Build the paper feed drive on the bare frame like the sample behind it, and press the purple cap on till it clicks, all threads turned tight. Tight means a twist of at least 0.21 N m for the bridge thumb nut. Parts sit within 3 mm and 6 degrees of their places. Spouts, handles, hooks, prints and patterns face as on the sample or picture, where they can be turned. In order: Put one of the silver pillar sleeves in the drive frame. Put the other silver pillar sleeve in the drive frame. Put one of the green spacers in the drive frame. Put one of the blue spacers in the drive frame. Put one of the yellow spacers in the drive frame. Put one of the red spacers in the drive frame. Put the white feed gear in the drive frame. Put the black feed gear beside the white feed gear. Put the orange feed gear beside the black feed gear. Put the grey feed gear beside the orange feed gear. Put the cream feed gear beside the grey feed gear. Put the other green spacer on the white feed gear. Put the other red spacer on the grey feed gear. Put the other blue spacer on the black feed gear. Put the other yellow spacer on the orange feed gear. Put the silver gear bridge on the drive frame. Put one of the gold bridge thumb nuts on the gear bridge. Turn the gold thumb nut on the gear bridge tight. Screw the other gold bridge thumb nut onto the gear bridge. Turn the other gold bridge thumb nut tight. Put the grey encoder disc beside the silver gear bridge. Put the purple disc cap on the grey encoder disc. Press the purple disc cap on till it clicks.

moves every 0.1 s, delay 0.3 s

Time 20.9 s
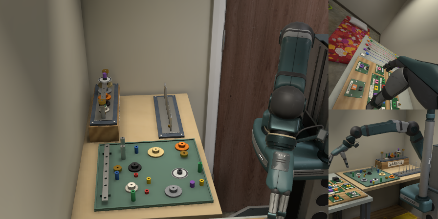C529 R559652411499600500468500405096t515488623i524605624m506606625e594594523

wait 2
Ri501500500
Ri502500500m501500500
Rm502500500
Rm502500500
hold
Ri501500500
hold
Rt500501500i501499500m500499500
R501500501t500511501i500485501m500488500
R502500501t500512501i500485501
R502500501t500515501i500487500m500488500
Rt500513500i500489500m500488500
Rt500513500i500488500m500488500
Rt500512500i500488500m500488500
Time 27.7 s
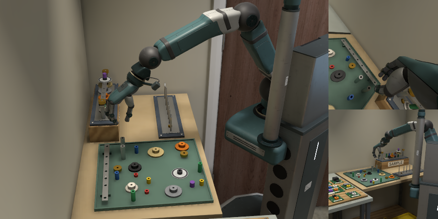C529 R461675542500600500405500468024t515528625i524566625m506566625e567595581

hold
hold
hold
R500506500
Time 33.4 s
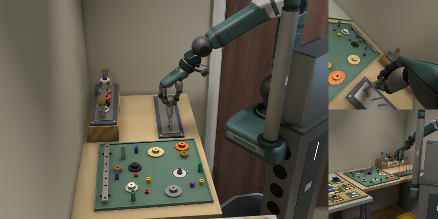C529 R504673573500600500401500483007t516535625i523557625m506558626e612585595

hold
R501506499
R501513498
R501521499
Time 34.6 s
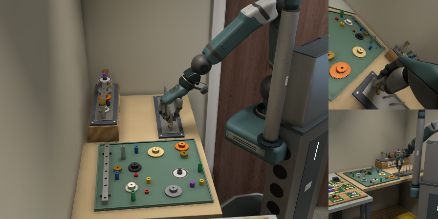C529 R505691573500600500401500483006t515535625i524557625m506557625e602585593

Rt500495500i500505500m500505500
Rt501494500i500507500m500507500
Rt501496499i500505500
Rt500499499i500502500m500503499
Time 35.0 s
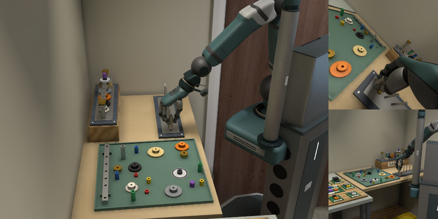C529 R505693573500600500401500483011t515533625i524559625m506559626e600585593

hold
hold
hold
R500491499
R499483496500499500500t500498500i500502500m501502500
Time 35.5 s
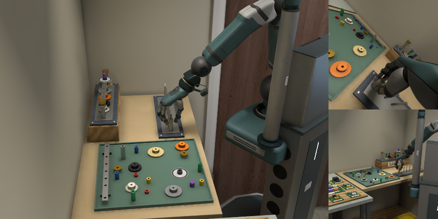C529 R505692573500600500401500483020t515529624i524564625m506565625e600585593

R496483486500496500500
R490488475500494500500
R478493467500493500500
R468495463500493500500
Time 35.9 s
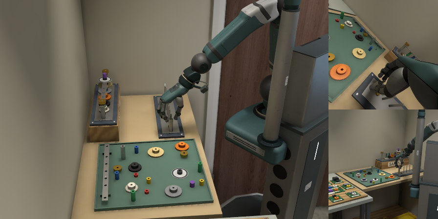C529 R504689572500600500402500483021t515529624i524564625m506565625e603585593

R462497462500494500500
R460497462500495500500
R460497463499495501500
R460498463499496501500
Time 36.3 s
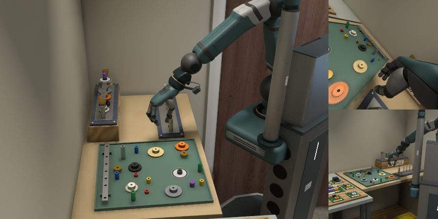C529 R494685558501600500404501472024t515527624i524566625m507567625e594585591

R460498463499496501500
R461498464500496501500
R467499469500497501500
R474501475499498501500
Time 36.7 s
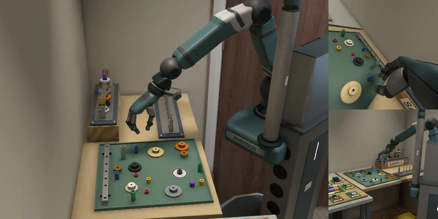C529 R476684542501600500406501466024t515527624i524566625m507567625e578590584

R484506485
R492510493
R498508498500500500500
hold
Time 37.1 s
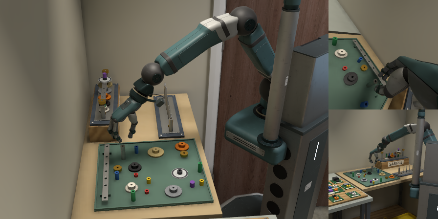C529 R463684531500600500408500462024t515527624i524566625m507567625e564597577

R501500500
hold
R500501500
R500508500
R500515500
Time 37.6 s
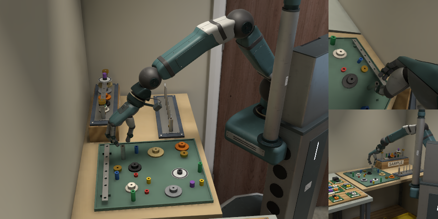C529 R462687530500600500408500462024t515527624i524566625m507567625e562599576

R500517500
R500515500
R501509500
hold
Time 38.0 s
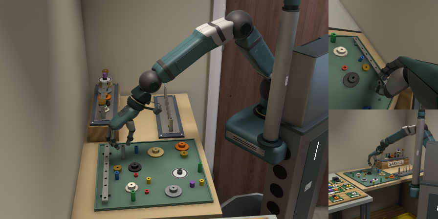C529 R462691529500600500408500462024t515527624i524566625m507567625e561600575

hold
Rt500504500i500495500m500496500
hold
Rm500496500
Rt500503500i500495500m500496500
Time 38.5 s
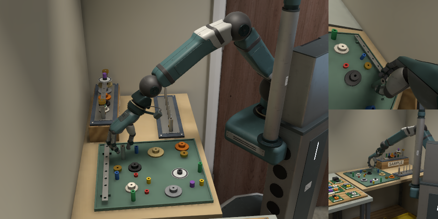C529 R462694529500600500408500462024t515527624i524566625m507567625e559601575

Rt500503500i500495500m500496500
Ri500495500m500496500
Rt500503500i500495500m500496500
Rt500499500i500495500m500496500
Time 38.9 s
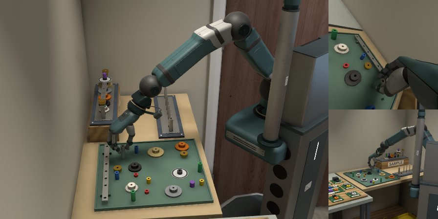C529 R462694529500600500408500462015t515531624i524561625m507562625e559601575

Ri500497500m499500500
Rt501504499i499499499m499499499
Rt501510498i499498499m499498499
Rt501509498
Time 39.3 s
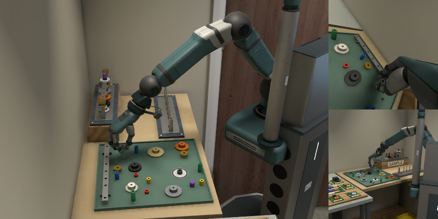C529 R462694529500600500408500462009t515532624i524555626m507558625e559601575

Ri499497499m500497499
Ri499495498m500496498
hold
hold
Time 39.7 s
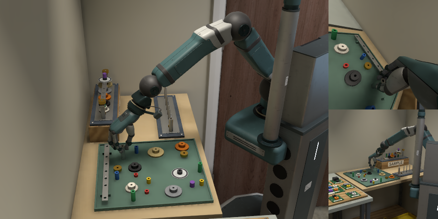C529 R462694529500600500408500462007t515534624i524556626m506558625e559601575

R500491500
R500482502
R503475509500501501500
R506474519500502501500
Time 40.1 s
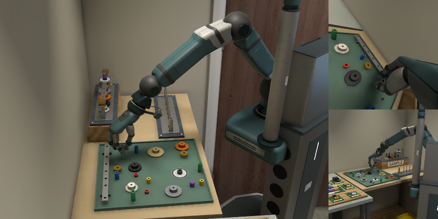C529 R462694529500600500408500462007t515534624i524555625m506558625e559601575

R511481533500505500500
R514488544500507499500
R516492550500508499500
R516492552500509500500t500508498
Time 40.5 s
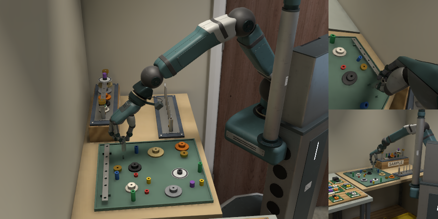C529 R463685533499600500407499463007t515534624i524555625m506558625e564597578

R516492554500509500500t500509498m500496499
R517492554501509500500t501510497i499495498
R516492554501510499500m500495498
R516492554500511499500
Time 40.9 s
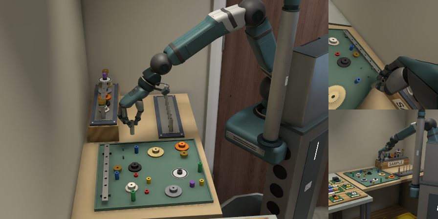C529 R470681553500600499403499474007t515534624i524555625m506558625e574591585

R516493554500511500500
R517493555501511500500
R516492555501512499500
R516492555500512499500
